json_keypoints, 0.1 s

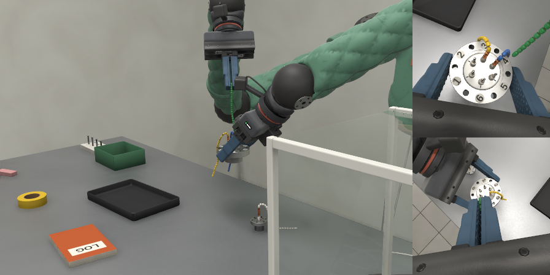R 894 -98 271, 39 45 -81, 76 -65 1, 3. L 926 -63 133, 14 -69 -71, -98 -20 0, 70. Camera 1668 721 439, -63 -74 -25, -75 66 -4
{"right": {"points": [846.6, -151.5, 367.5, 884.7, -90.6, 270.7, 902.4, -105.6, 271.0]}, "left": {"points": [908.6, 20.4, 217.6, 882.1, -72.0, 133.0, 969.8, -53.6, 132.8]}}

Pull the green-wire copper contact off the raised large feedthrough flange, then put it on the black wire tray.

{"right": {"points": [846.4, -151.3, 367.5, 885.8, -91.5, 270.7, 901.1, -104.6, 271.0]}, "left": {"points": [908.6, 20.8, 218.4, 887.0, -70.7, 133.9, 964.8, -54.4, 133.8]}}
